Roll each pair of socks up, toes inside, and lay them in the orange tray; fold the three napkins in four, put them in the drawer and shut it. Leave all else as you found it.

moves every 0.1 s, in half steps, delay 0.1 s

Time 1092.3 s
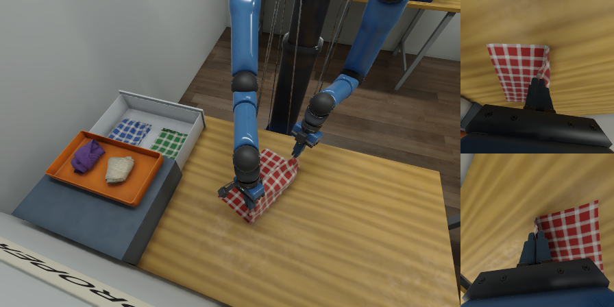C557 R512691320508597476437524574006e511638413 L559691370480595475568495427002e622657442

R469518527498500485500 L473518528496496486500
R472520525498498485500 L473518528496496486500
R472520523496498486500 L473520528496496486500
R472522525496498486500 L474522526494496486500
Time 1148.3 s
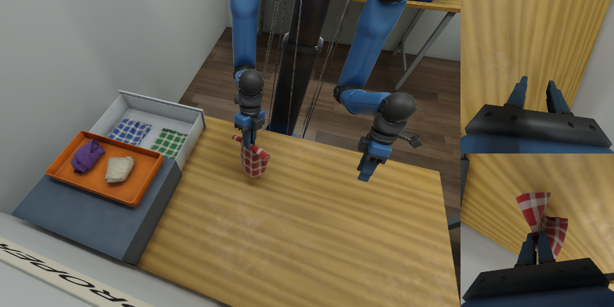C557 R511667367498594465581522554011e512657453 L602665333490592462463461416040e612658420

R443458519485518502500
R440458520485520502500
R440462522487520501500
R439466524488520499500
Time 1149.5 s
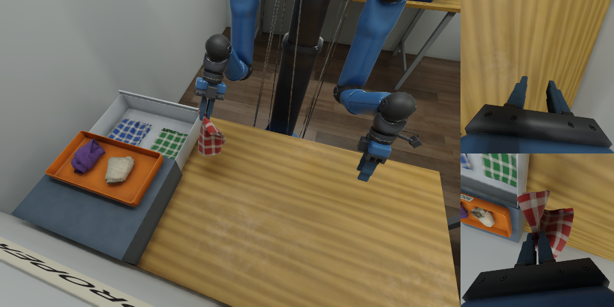C557 R473648383470583453594535502011e509658462 L602665333490592462463461416040e612658420

R447490524500528508500
R440492527496524501500
R438496528492518491500
R440498527488512482500
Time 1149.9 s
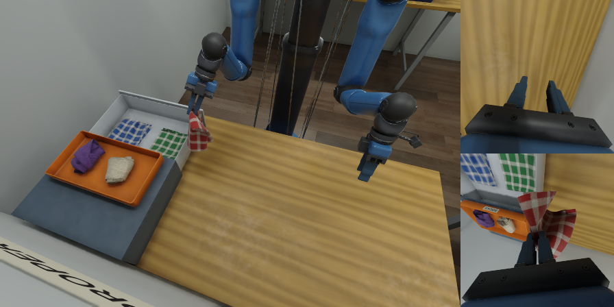C557 R461646388458581459591539484011e508658461 L602665333490592462463461416040e612658420

R444502521484506477500
R448504521482504474500
R448504521488510482500
R446506522496516491500
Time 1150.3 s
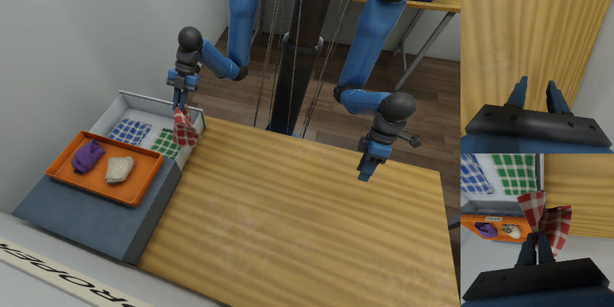C557 R449647393470583452595520476011e504657461 L602665333490592462463461416040e612658420

R449512519500516492500
R456516516502514492500
R463522514506510493500
R469528512508508494500
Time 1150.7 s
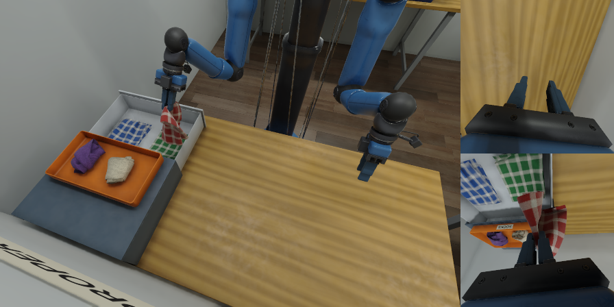C557 R438650397471585456593514465011e500657459 L602665333490592462463461416040e612658420

R476532510510504495500
R483536508512502495500
R488536505512502495500
R493536502512500495500
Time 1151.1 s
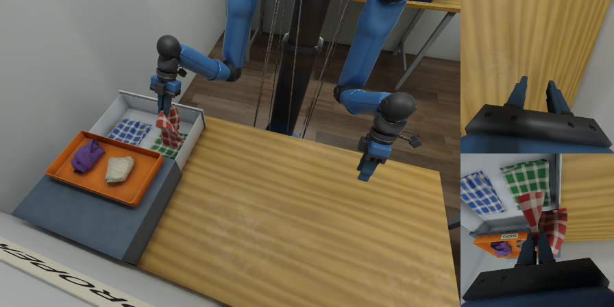C557 R433658399473589464592513464011e498656458 L602665333490592462463461416040e612658420

R496538501512500493500
R498538501512500493500
R500534500512500495500
R502528501509500496500
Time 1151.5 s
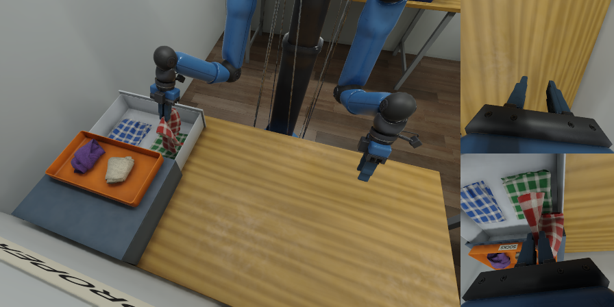C557 R432666399478593472593512465011e497656457 L602665333490592462463462416040e612658420

R502524501507500496500
R502520501507500496500
R500512500
R500506500502500499500
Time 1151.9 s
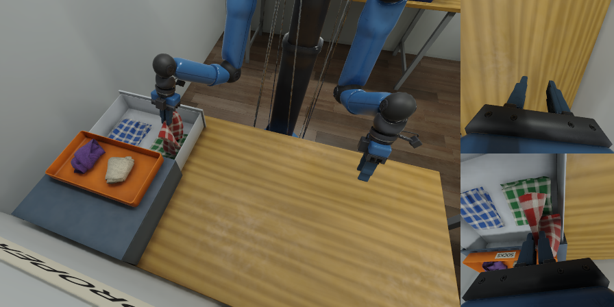C557 R433671399480595478593511465011e497656457 L602665333490592462463461416040e612658420

hold
hold
hold
hold
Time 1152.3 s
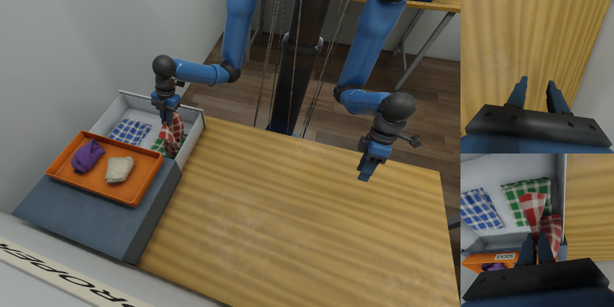C557 R433672399481596478593511465011e497656457 L602665333490592462463462416040e612658420

hold
hold
hold
hold
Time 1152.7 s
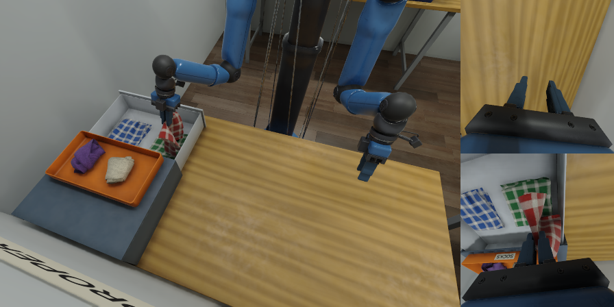C557 R433672399481596478593511465011e497656457 L602665333490592462463462416040e612658420

hold
hold
hold
hold
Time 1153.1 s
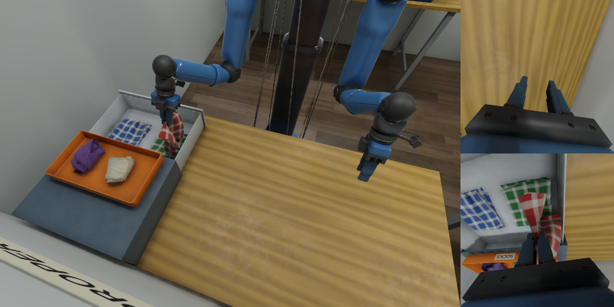C557 R433672399481596478593511465011e497656457 L602665333490592462463462416040e612658420

hold
R500500500498502499500
R498500501498506499500
R493500502496510499500
R491498504495514496500
R488498505495518494500
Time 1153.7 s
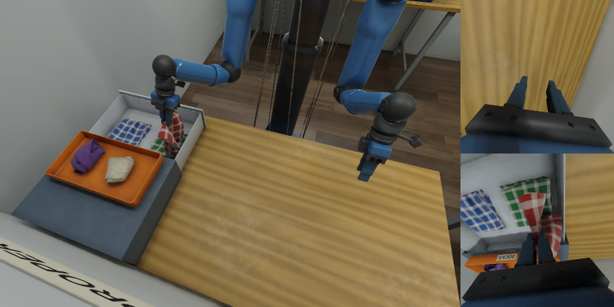C557 R432672399480595477592510461011e497656457 L602665333490592462463462416040e612658420

R486498506494522492500
R481500507493526490500
R481498507493528490500
R481498507493530490500
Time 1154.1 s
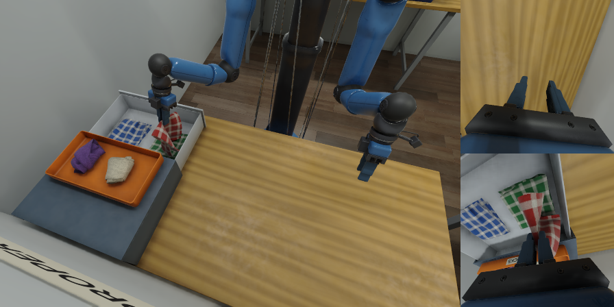C557 R429672401482595476584502446011e494656456 L602665333490592462463461416040e612658420

R481498507491530489500
R479498508490530491500
R481498507492530491500
R481498507495530490500
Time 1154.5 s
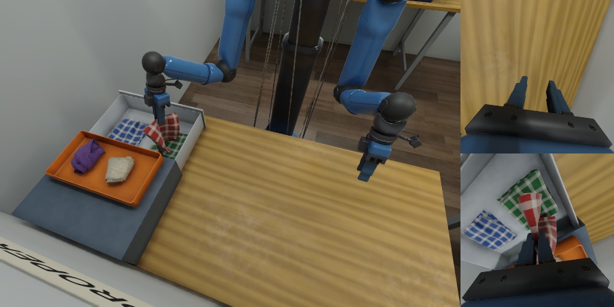C557 R424671402484595474570492429011e492655456 L602665333490592462463462416040e612658420

R481498507495530490500
R483500508495530490500
R483500508495530490500
R483498508496530491500
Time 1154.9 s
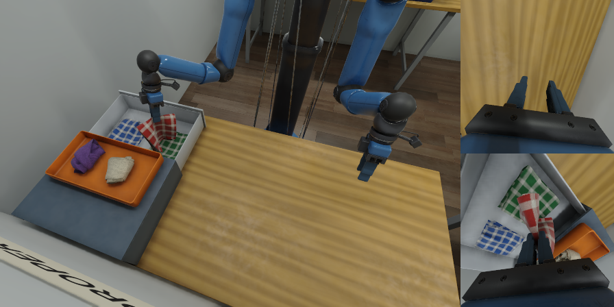C557 R420671404485595473551484415011e489654456 L602665333490592462463462416040e612658420

R483498508496532493500
R483500508496532493497
R485500508496530491497
R485500508496530491497
